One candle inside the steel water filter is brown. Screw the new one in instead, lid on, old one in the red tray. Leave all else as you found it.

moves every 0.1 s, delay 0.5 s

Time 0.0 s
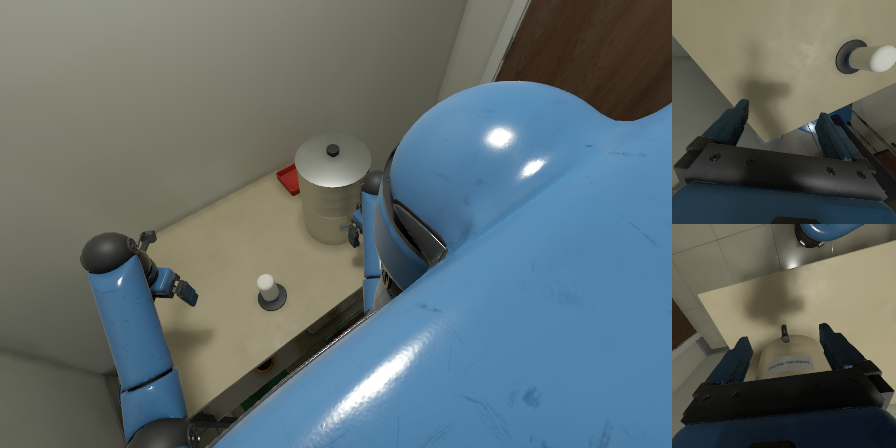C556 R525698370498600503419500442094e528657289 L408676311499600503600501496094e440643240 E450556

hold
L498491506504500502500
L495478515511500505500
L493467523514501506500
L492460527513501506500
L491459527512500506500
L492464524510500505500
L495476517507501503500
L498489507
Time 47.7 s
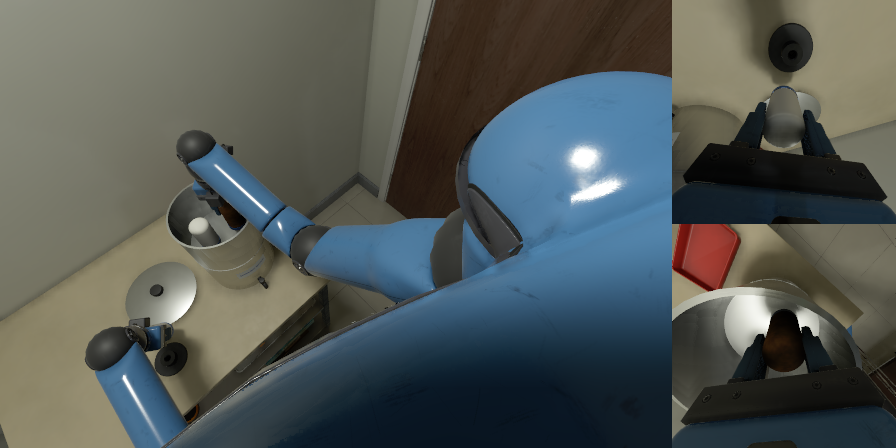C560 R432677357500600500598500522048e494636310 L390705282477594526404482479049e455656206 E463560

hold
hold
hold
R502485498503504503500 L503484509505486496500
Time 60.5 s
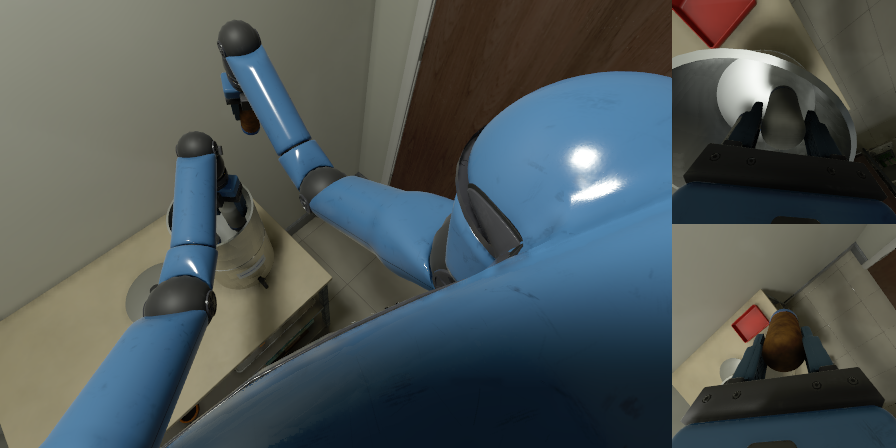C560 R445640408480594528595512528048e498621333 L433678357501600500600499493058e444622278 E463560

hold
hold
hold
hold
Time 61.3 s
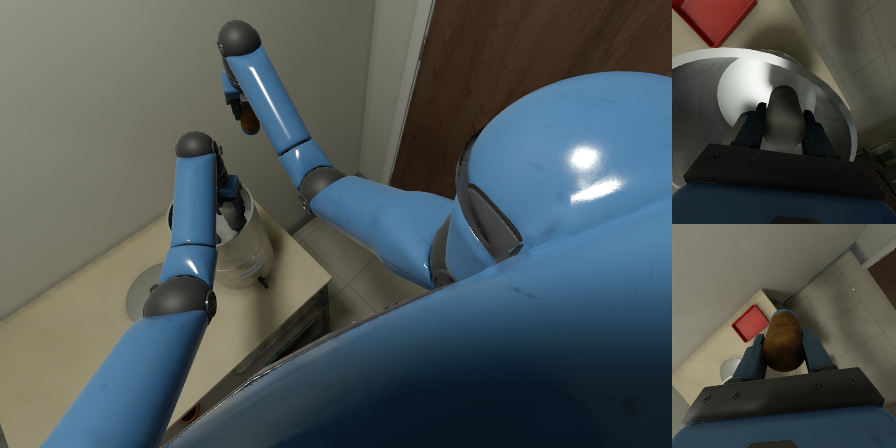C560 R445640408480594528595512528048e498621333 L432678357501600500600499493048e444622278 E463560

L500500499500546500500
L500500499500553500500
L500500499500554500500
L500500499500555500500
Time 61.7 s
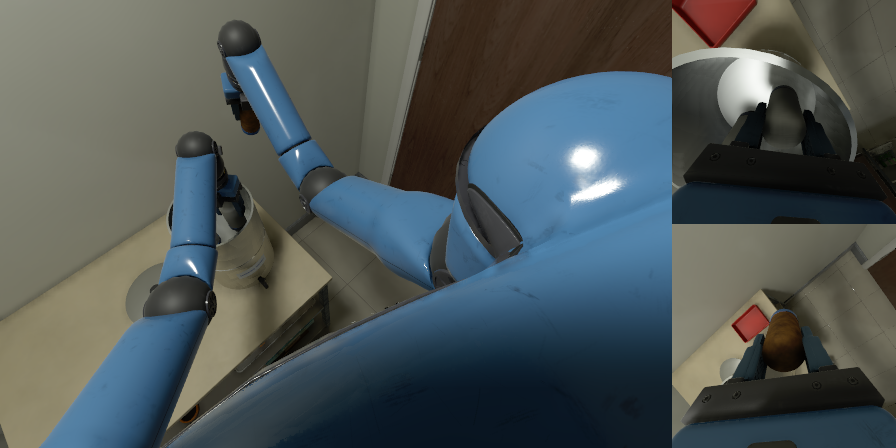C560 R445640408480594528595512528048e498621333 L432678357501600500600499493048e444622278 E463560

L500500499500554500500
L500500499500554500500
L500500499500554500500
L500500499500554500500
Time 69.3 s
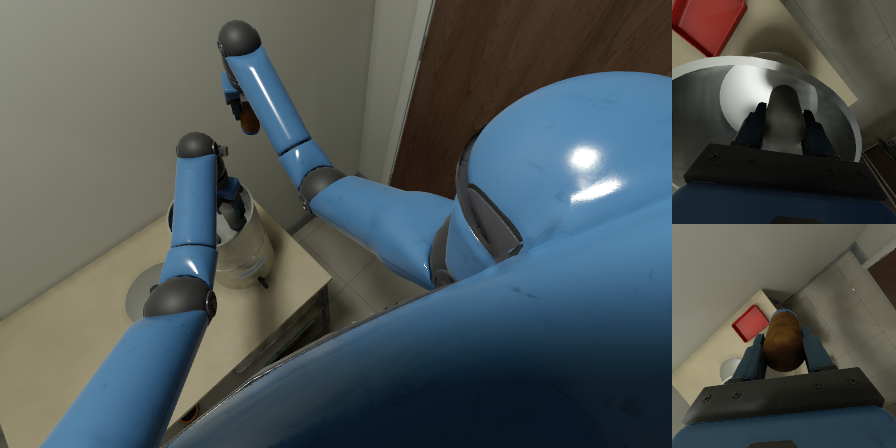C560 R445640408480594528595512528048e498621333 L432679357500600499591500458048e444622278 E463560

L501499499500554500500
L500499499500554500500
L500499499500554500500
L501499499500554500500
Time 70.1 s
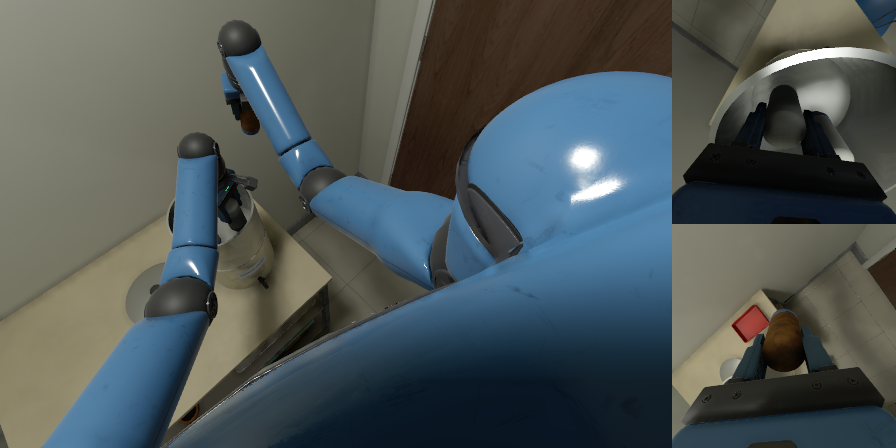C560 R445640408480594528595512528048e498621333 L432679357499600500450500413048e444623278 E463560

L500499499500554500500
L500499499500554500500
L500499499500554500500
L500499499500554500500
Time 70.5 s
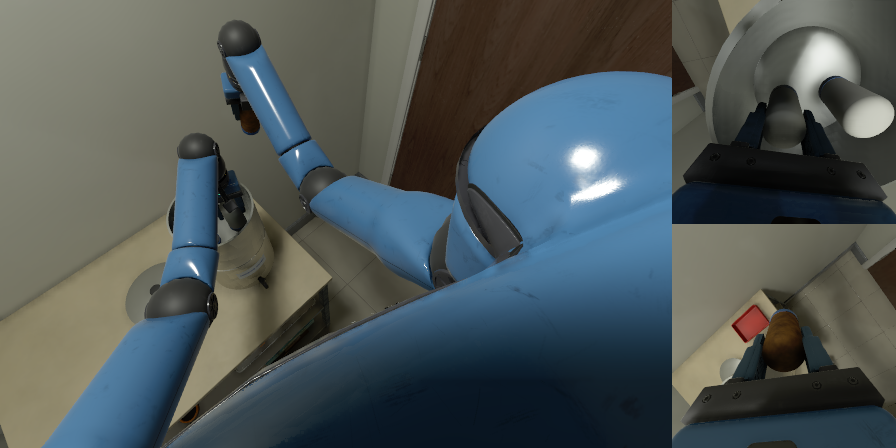C560 R445640408480594528595512528048e498621333 L432679357499600500402500479048e444623278 E463560

L500499499500554500500
L500499499500554500500
L500499499500554500500
L500499499500554500500
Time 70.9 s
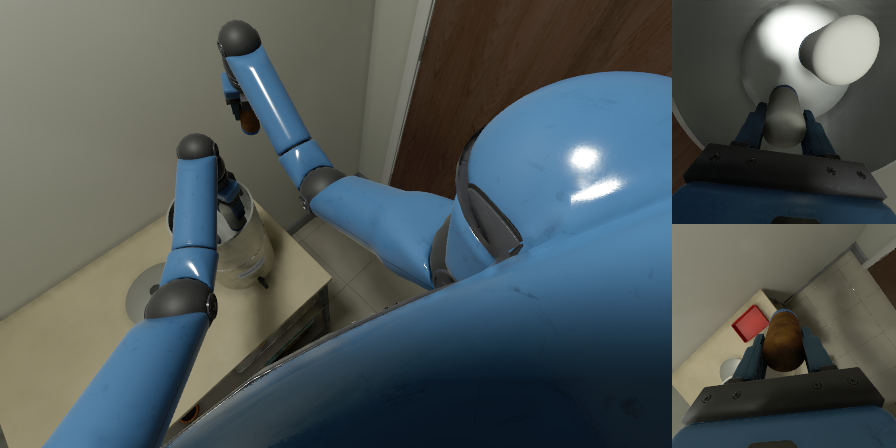C560 R445640408480594528595512528048e498621333 L432679357500600501419500559048e444623277 E463560

L500499499500554500500
L500499499500554500500
L500499499500554500500
L500499499500554500500
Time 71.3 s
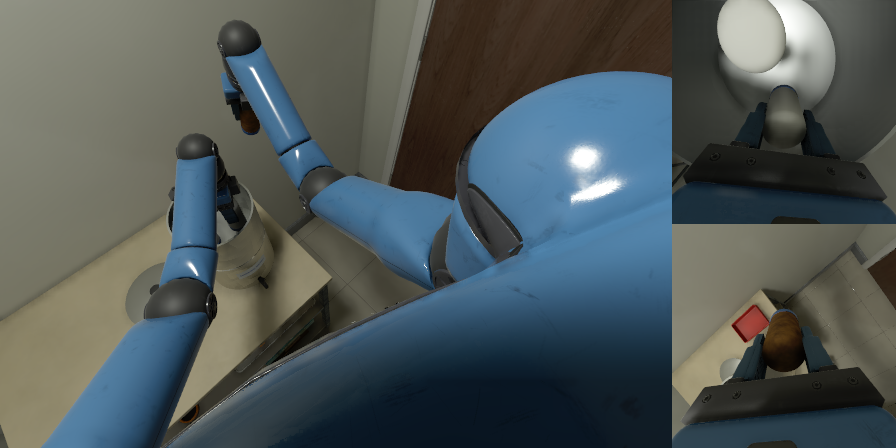C560 R445640408480594528595512528048e498621333 L432679357501600501489500599048e444623278 E463560

L500499499500551500510
L500499499500531500500
L500499499500510500500
hold
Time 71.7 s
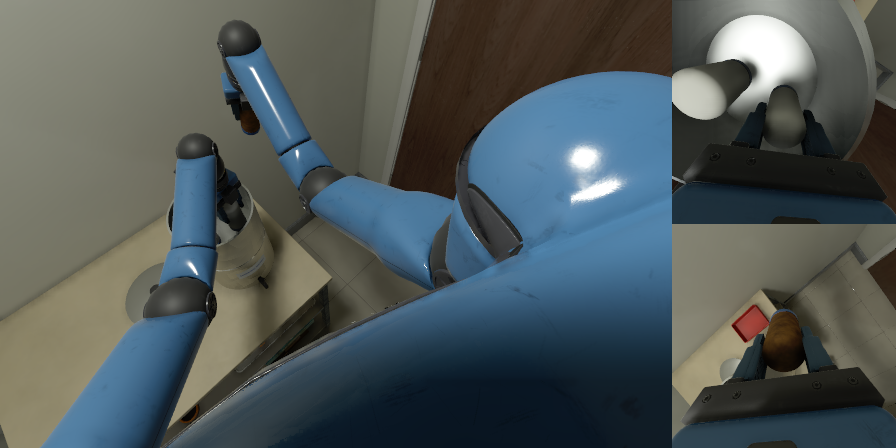C560 R445640408480594528595512528048e498621333 L432679357501600500566500575048e443623278 E463560

hold
hold
hold
hold
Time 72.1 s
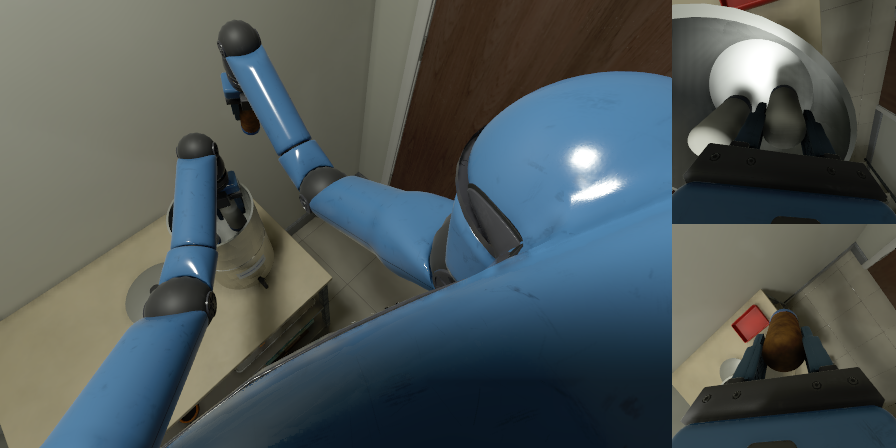C560 R445640408480594528595512528048e498621333 L432679357501600500594500535051e443622278 E463560

L501500500500479500500
L501499500500458500500
L500499500500451500500
L500500499500450500500
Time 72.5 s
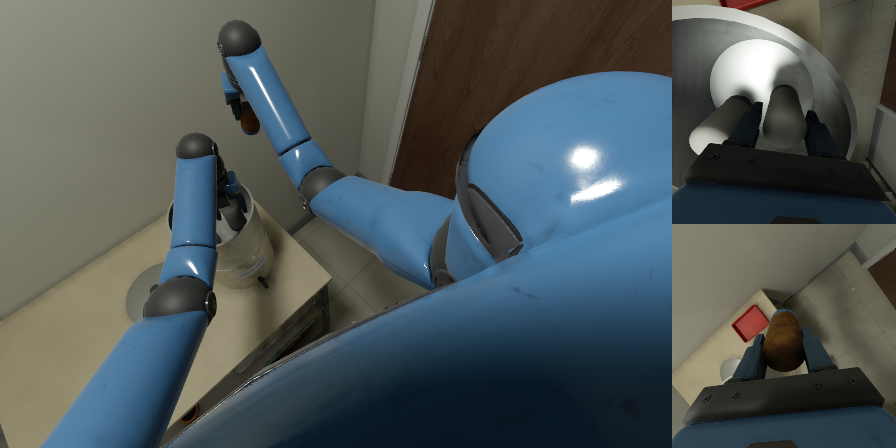C560 R445640408480594528595512528048e498621333 L432679357501600500594500535058e443622278 E463560

L500500499500450500500
L500499499500451500500
L500499500500451501500
L500499500500450500500
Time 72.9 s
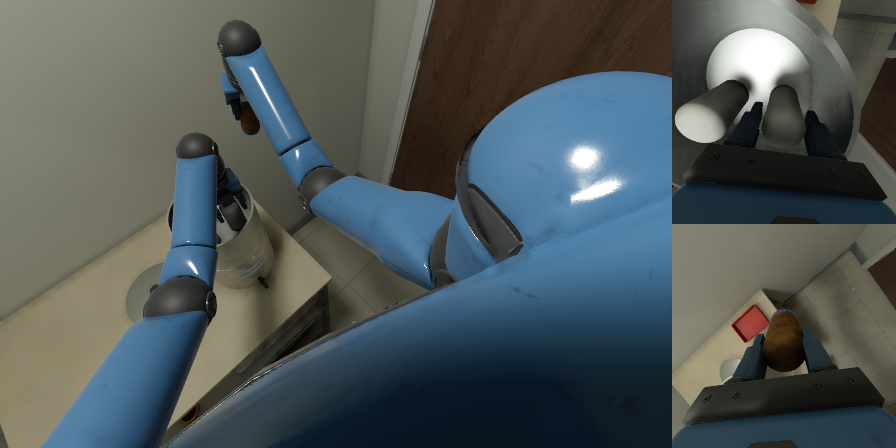C560 R445640408480594528595512528048e498621333 L432679357501600500564500577058e443622278 E463560

L501499500500450500500
L500500499500454500500
L500499500500472500500
L500499500500490500500
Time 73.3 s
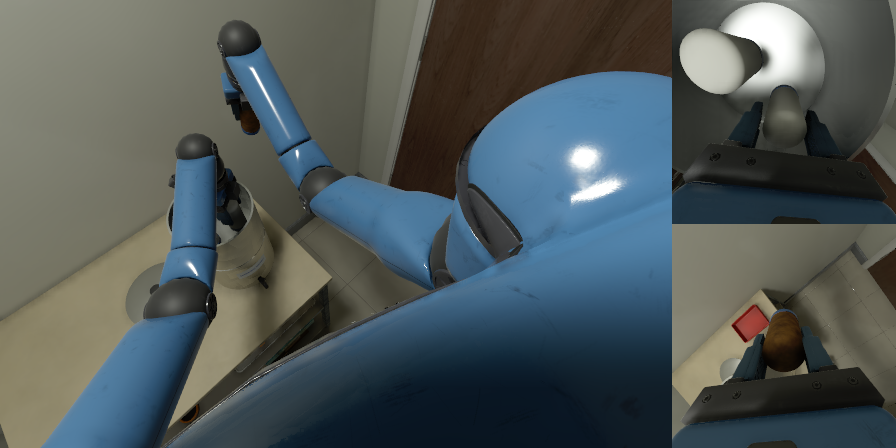C560 R445640408480594528595512528048e498621333 L432679357500600500493500600058e444623278 E463560

hold
L500500499500501500480
hold
hold
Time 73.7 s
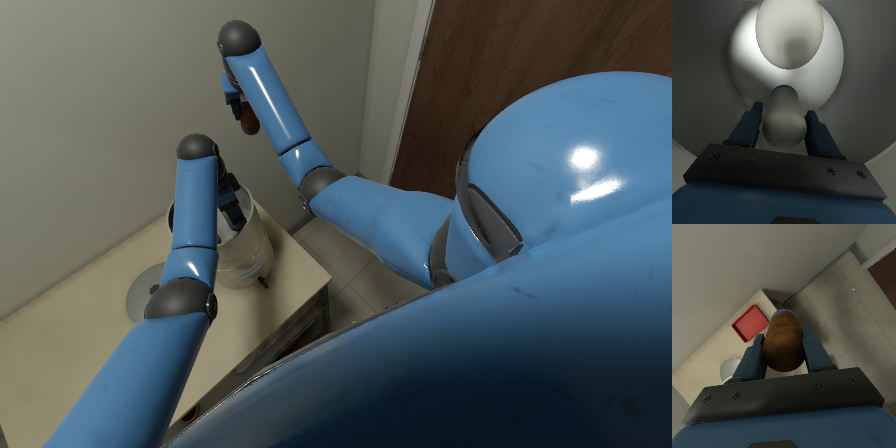C560 R445640408480594528595512528048e498621333 L432679357500600500436500577058e444623278 E463560

hold
hold
hold
hold
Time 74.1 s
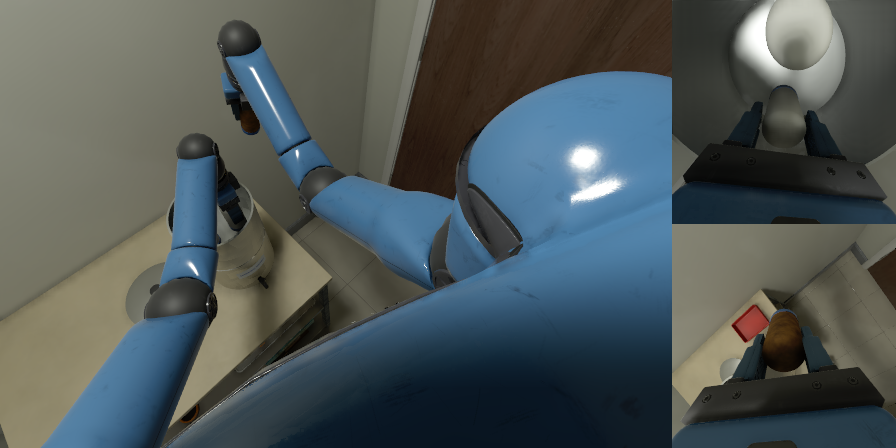C560 R445640408480594528595512528048e498621333 L432679357500600501435500576053e444623278 E463560

hold
L501500499500518500500
L501501499500536500500
L501502499500542500500
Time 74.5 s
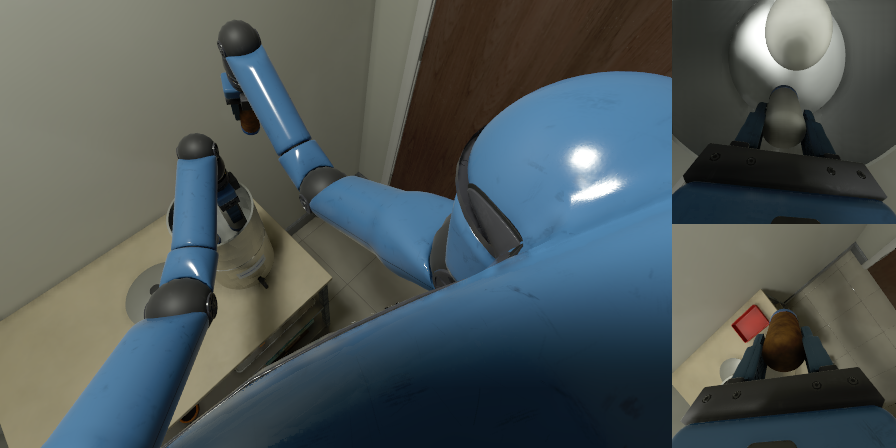C560 R445640408480594528595512528048e498621333 L432679357500600501435500576048e444623278 E463560

L501503499500543500500
L501504499500543500500
L501504499500543500500
L501505499500543500500
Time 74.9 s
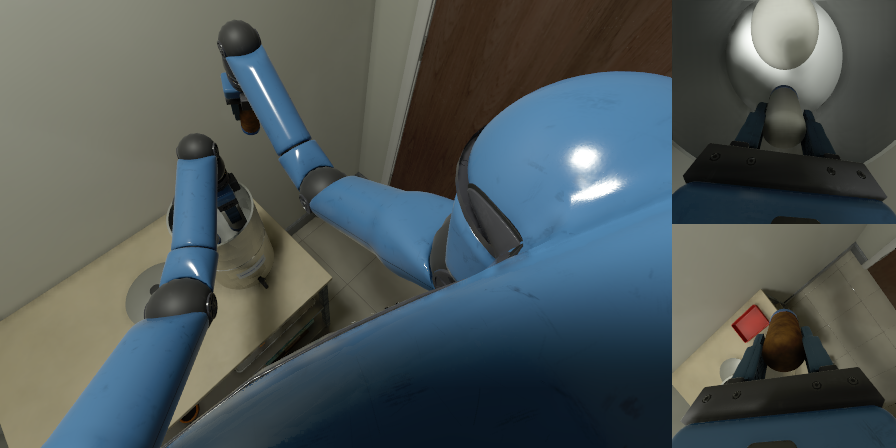C560 R445640408480594528595512528048e498621333 L432679357500600501458500591048e444623278 E463560

L501505499500541500500
L501505499500533500500
L501505499500524500500
L500505499500514500500
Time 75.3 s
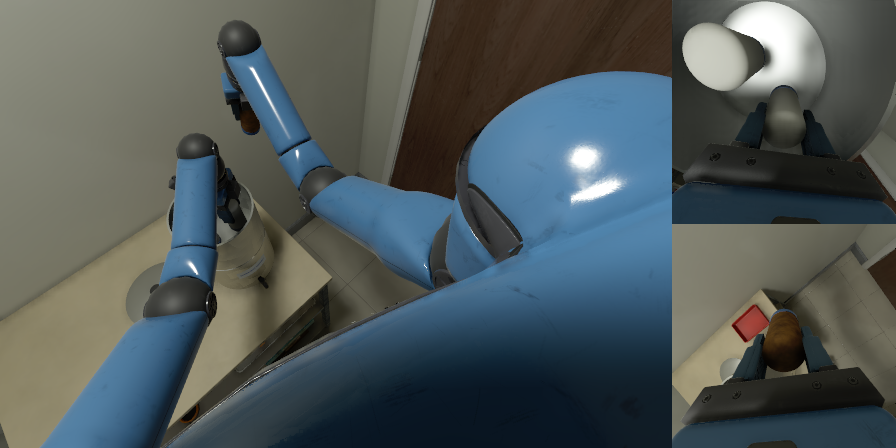C560 R445640408480594528595512528048e498621333 L432679358500600500523500597048e443622278 E463560

hold
hold
L500504499500503500513
hold
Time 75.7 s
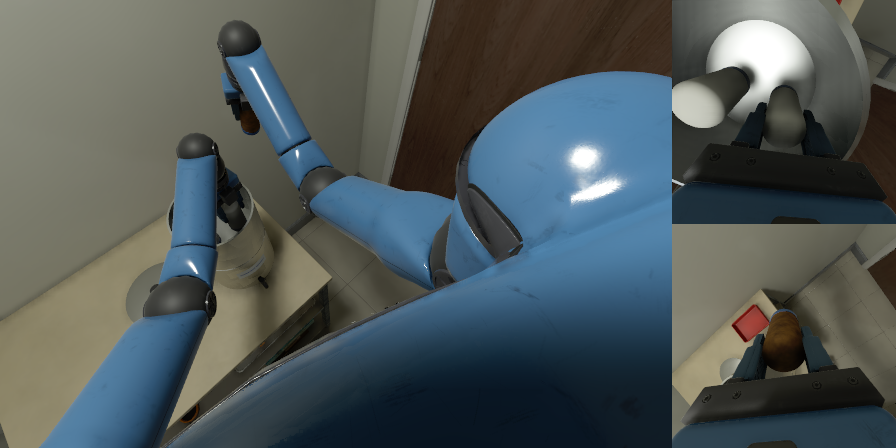C560 R445640408480594528595512528048e498621333 L432679358500600500564500576049e443622279 E463560

hold
hold
hold
hold
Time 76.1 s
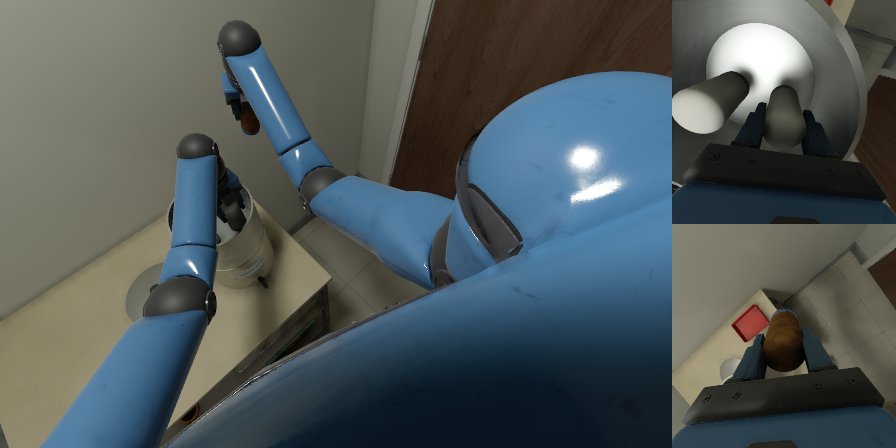C560 R445640408480594528595512528048e498621333 L432679358500600500567500574048e443622279 E463560

hold
hold
hold
L501483500
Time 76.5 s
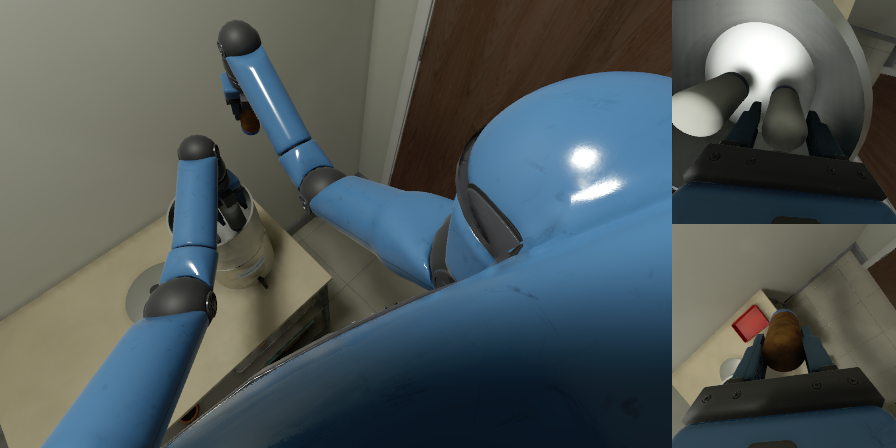C560 R445640408480594528595512528048e498621333 L432680357500600500569500573061e444622278 E463560

L500467500501500500500
L495463499504500501500
L489467496508499502500
L481472494513498503500
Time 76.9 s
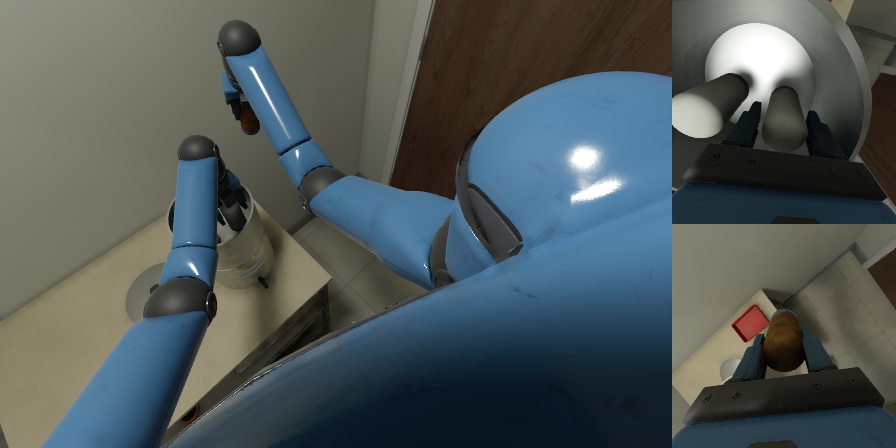C560 R445640408480594528595512528048e498621333 L432680357500600500569500572061e444623278 E463560

L473479491516497504500
L466484488517495505500
L460487486515494505500
L454491482509493505500
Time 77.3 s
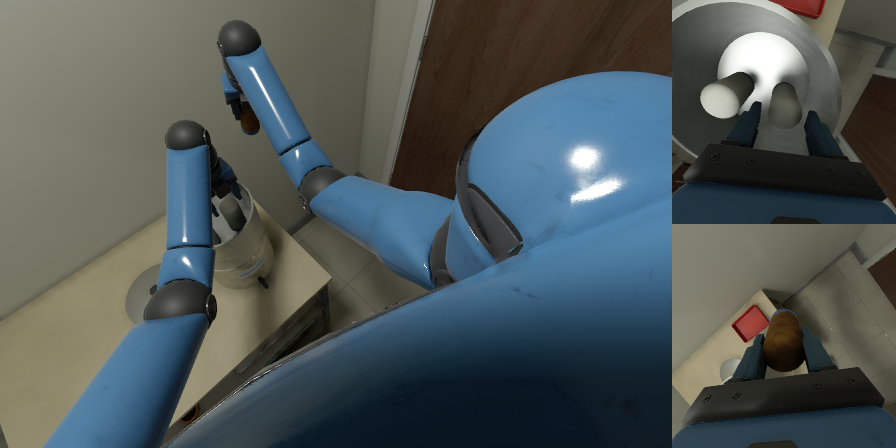C560 R445640408480594528595512528048e498621333 L430666357499600507569496572061e443625275 E463560

L450495478503492504500
L449502477500492503500
L450509477499492503500
L455519476499493503500
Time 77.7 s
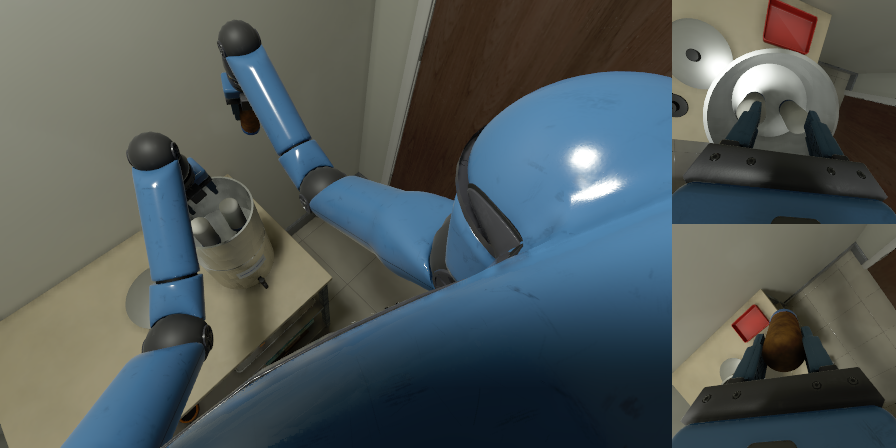C560 R445640408480594528595512528048e498621333 L416658352490595530565483574061e439636264 E463560

L461529476498494502500
L469538478498496502500
L477545480498497503500
L484548481498499503500
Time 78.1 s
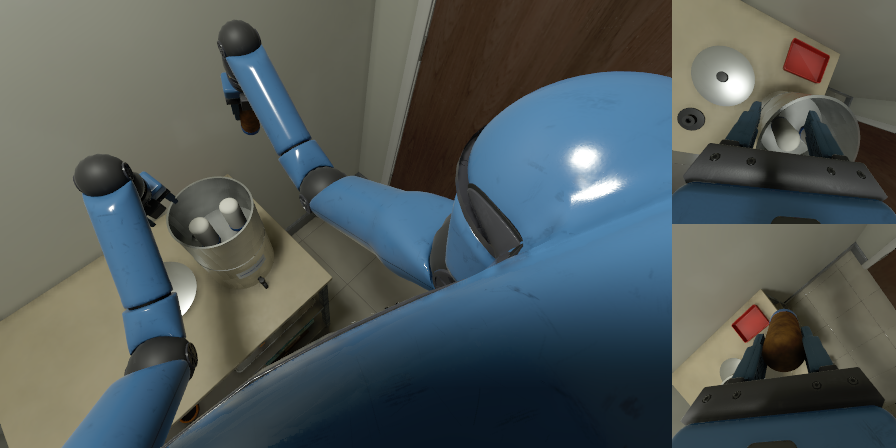C560 R445640408480594528595512528048e498621333 L394658342482593531556484581061e433638258 E463560

L487549482498500503500
L489550482497500503500
L491551482496501502500
L491551482496502501500
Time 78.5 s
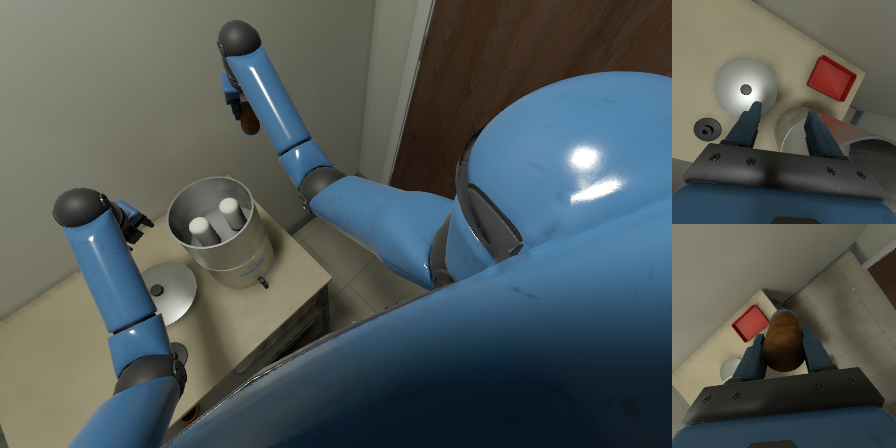C560 R445640408480594528595512528048e498621333 L379675332477594526551488585061e430642250 E463560

L491550481496502501500
L493545483497502502500
L494536487499502503500
L497520492
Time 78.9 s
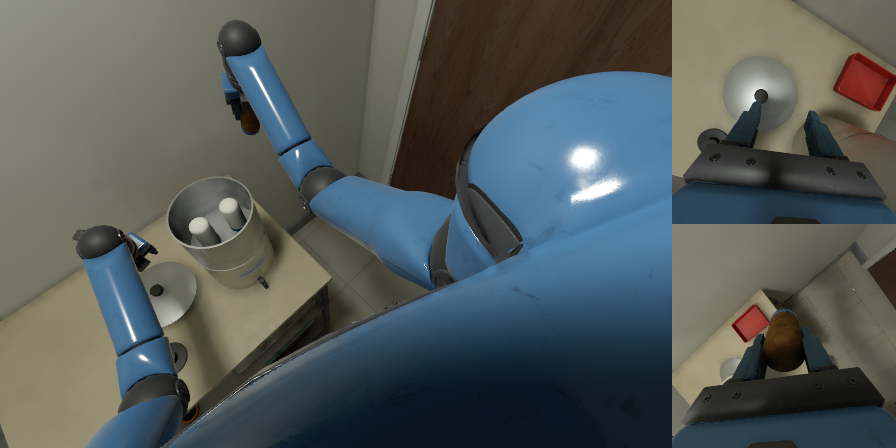C560 R445640408480594528595512528048e498621333 L374697324474594522552494585061e432646243 E463560

hold
hold
hold
L496511503
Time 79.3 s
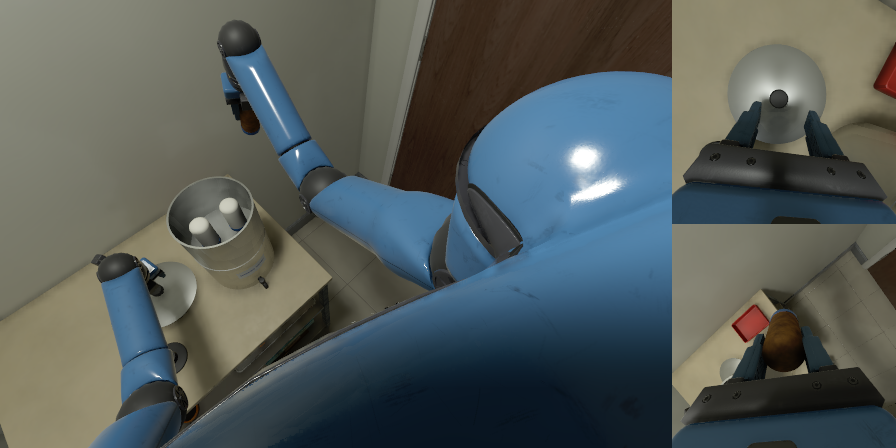C560 R445640408480594528595512528048e498621333 L370718317472594519554499584061e431647241 E463560

L493522505
L492523505
L493519504
L495516503
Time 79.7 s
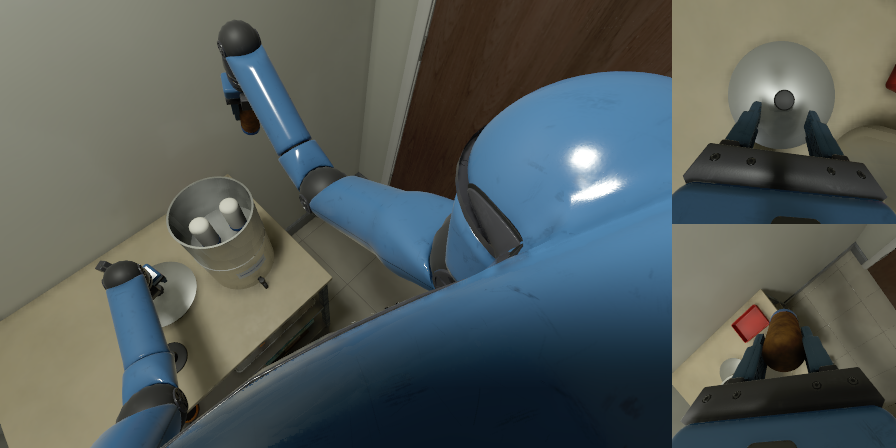C560 R445640408480594528595512528048e498621333 L370719316472594519555499584061e431647241 E463560

L496513503
L498507502500500501500
hold
hold
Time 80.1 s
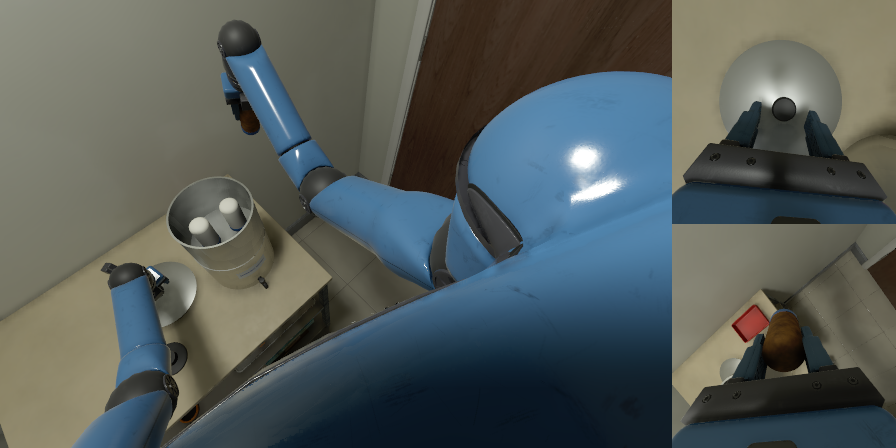C560 R445640408480594528595512528048e498621333 L367729318472594519555500584061e426642247 E463560

L500500499500500500460
hold
hold
hold
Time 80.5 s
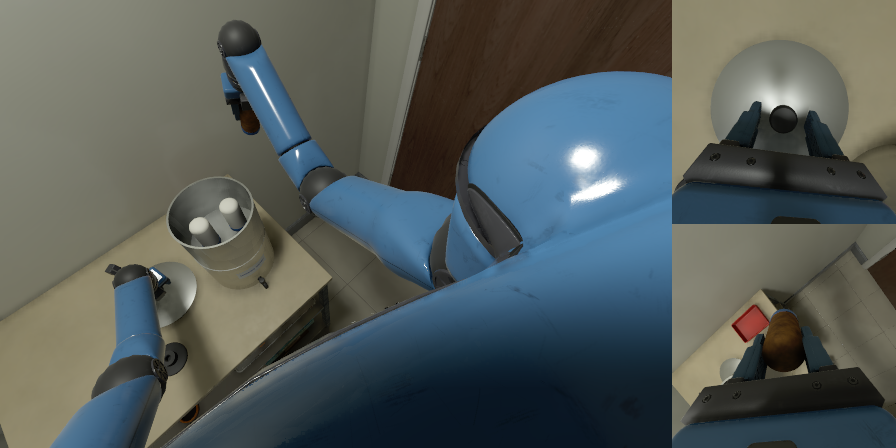C560 R445640408480594528595512528048e498621333 L366733319471594519555500584061e423639251 E463560

hold
hold
hold
hold
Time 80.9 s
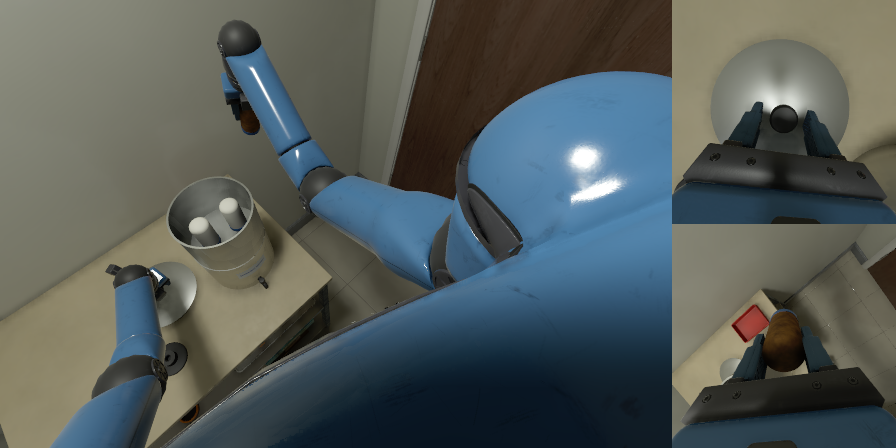C560 R445640408480594528595512528048e498621333 L366733319471594519555500584043e423639251 E463560

L500491500
L500482500
L500474500500499500500
L501469499501499500500
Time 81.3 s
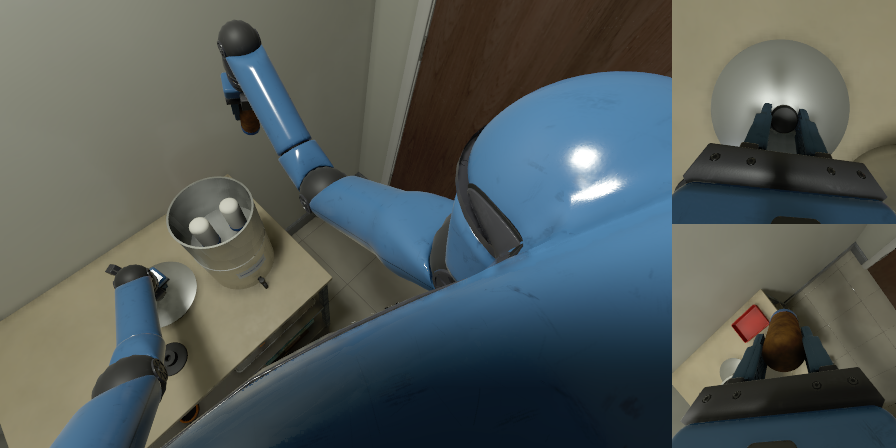C560 R445640408480594528595512528048e498621333 L366733319471594519555500584035e423639251 E463560

L501460499501499500500
L501453499501498500500
L501449499
L501448499
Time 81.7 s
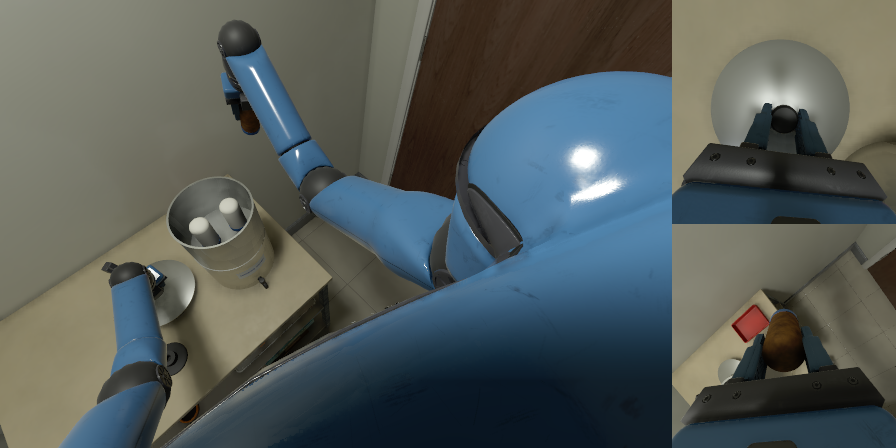C560 R446640408480594528595512528048e498621333 L366726319471594518554500584035e426642247 E463560

L502449500
L502448501501500500500
L502447501
L503448501
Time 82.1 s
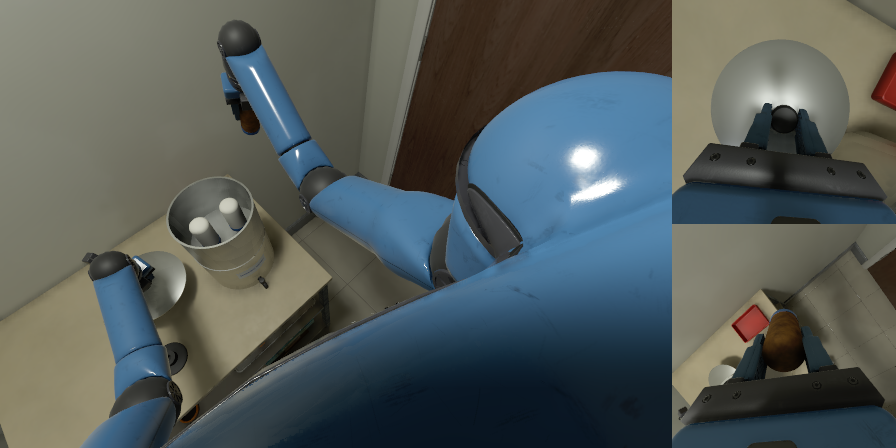C560 R445640408480594528595512528048e498621333 L366706319471594519552499585035e430646242 E463560

L506448502
L509448504500501501500
L513450507501503501500
L519454509500504500500
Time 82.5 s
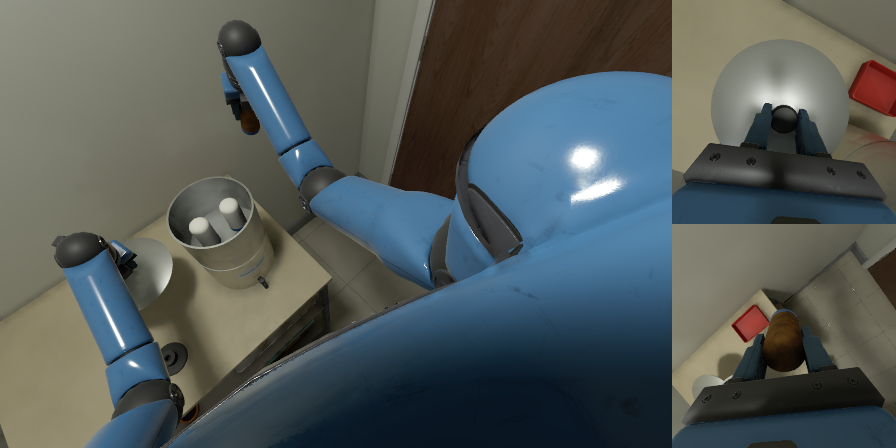C560 R445640408480594528595512528048e498621333 L367684319471594520552498585035e429645243 E463560

L527464513500506500500
L535473517500509500500
L542484520499511500500
L546493521499512500500
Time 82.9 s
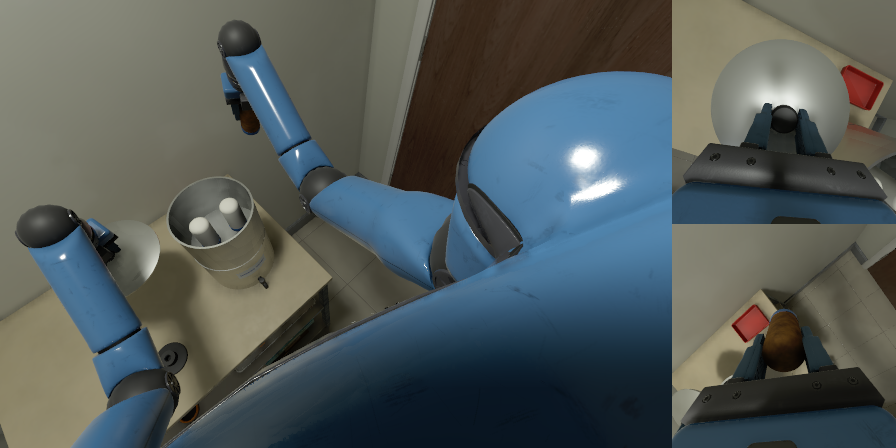C560 R445640408480594528595512528048e498621333 L371661320471593521554498584035e428642248 E463560

L548499521499512500500
L547502520499512500500
L542502517499511500500
L534502513499509499500
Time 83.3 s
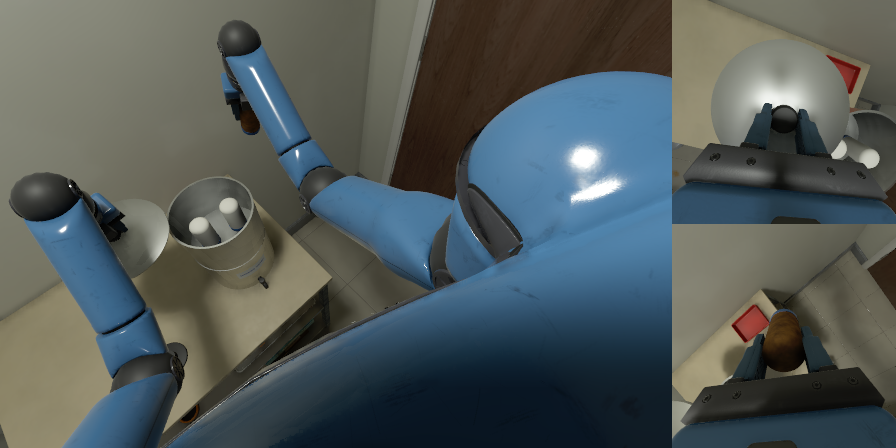C560 R445640408480594528595512528048e498621333 L386649328474593524565499576035e431640254 E463560

L520501507500505499500
hold
hold
hold
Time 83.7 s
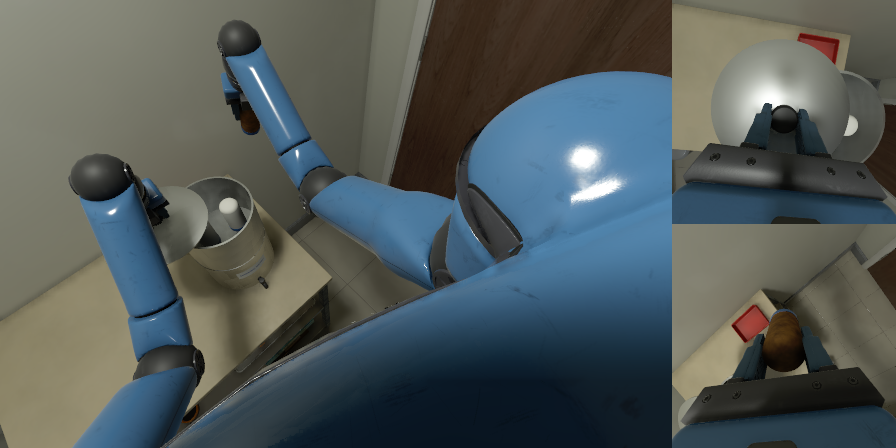C560 R445640408480594528595512528048e498621333 L406650336478594526577500564035e438640258 E463560

hold
hold
L513500510
L525501521
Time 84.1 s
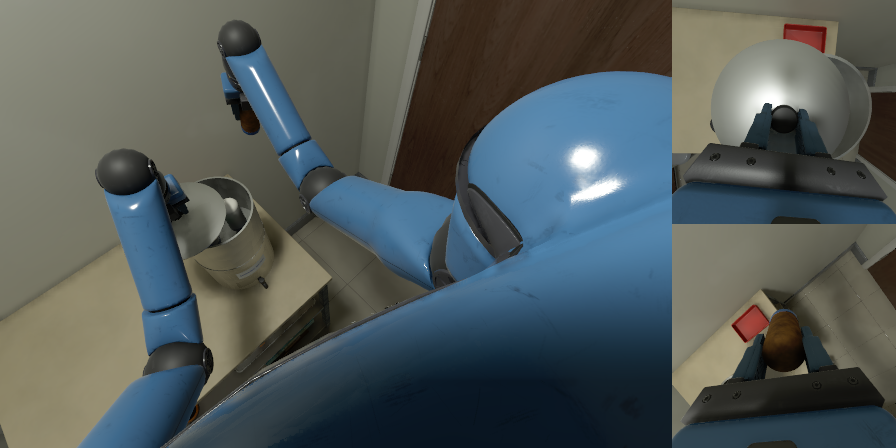C560 R445640408480594528595512528048e498621333 L411651339480594527580500560035e440640258 E463560

L528501524
L525502521
L517506514
L509510507
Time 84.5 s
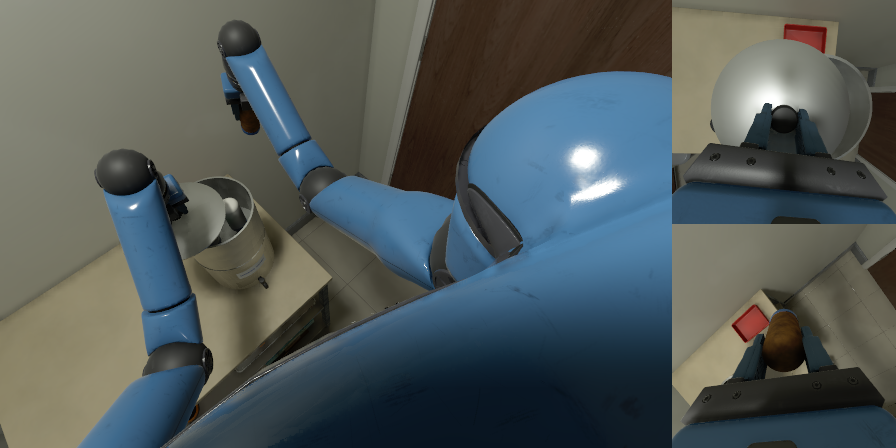C560 R446640408480594528595512528048e498621333 L413651340480594527580499560035e441639259 E463560

L503511501
L501509499
L500508499
L501507499
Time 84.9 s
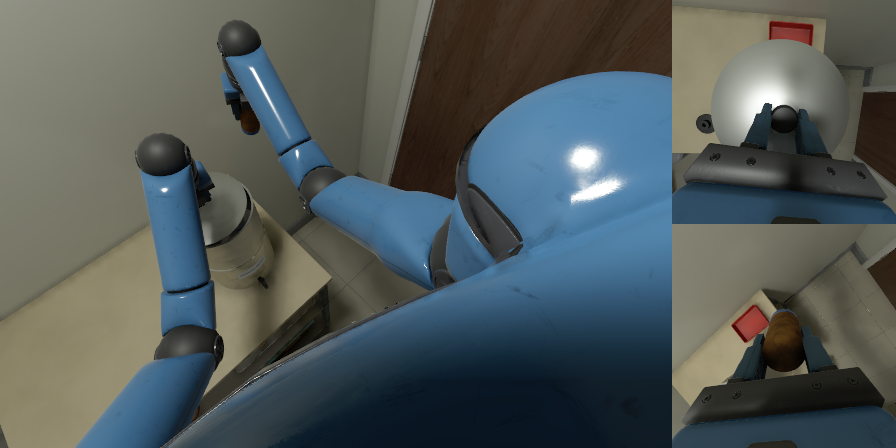C560 R445640408480594528595512528048e498621333 L423653349480594527580500560035e445636264 E463560

hold
L501501500500500500500
hold
hold
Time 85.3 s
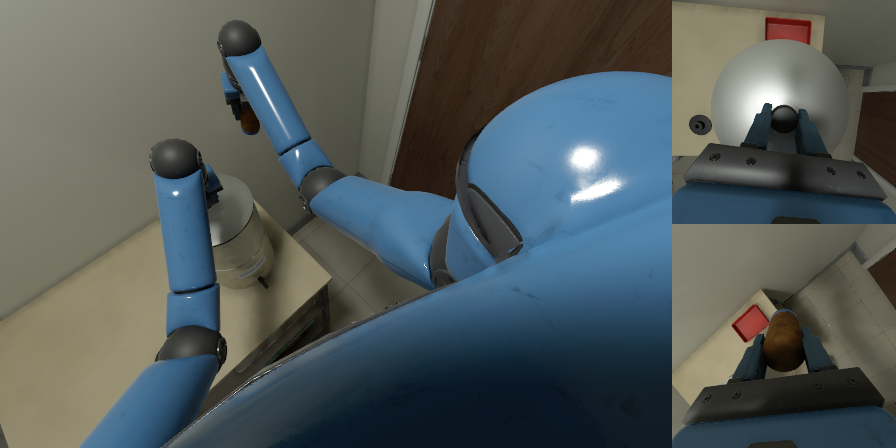C560 R446640408480594528595512528048e498621333 L424658350480594527580500560035e446637263 E463560

L500502500500500500527
hold
hold
hold
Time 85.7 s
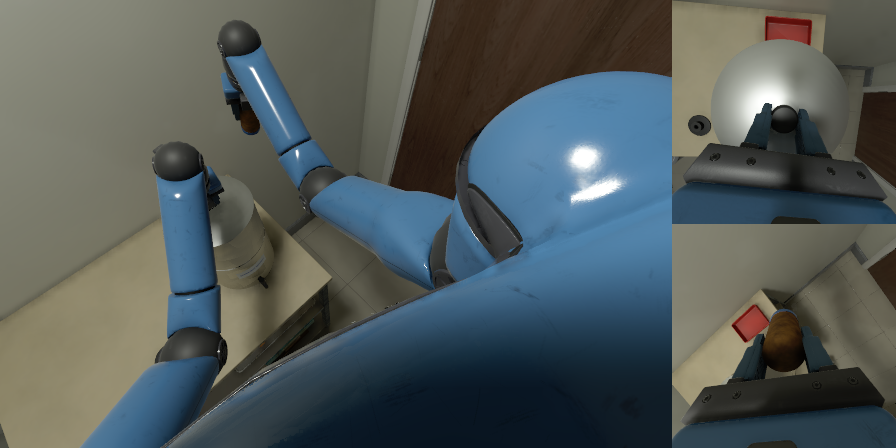C560 R445640408480594528595512528048e498621333 L424659351479594527580500560035e446637263 E463560

hold
hold
hold
hold
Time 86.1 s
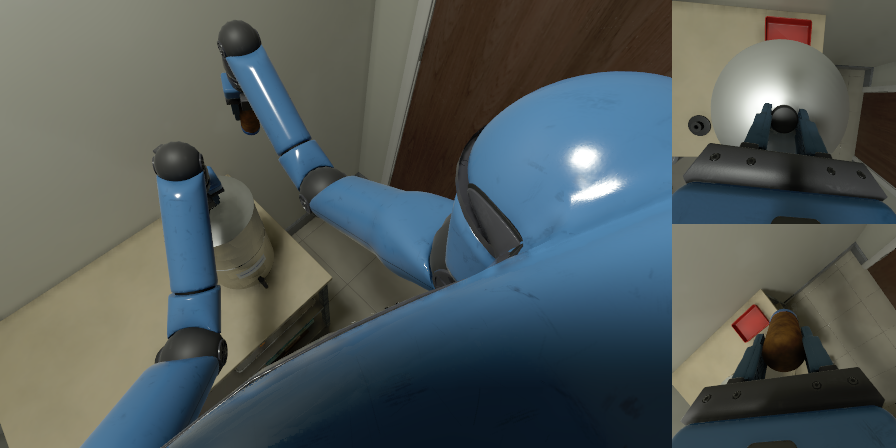C560 R445640408480594528595512528048e498621333 L424659351479594527580500560043e446637263 E463560

hold
L503487496
L504476492500499500500
L497476492501498500500
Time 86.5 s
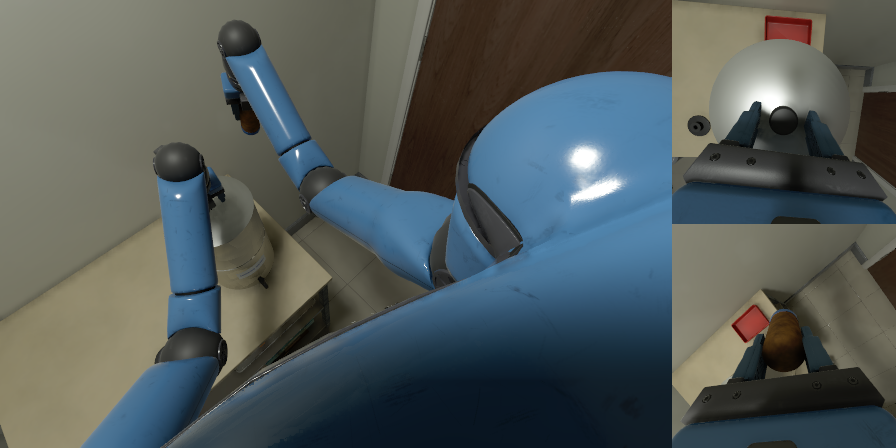C560 R445640408480594528595512528048e498621333 L424659350480594527580500560062e446638262 E463560

L487481492502497499506
L474481490503495498500
L463481487504492498513
L457484486504491499500
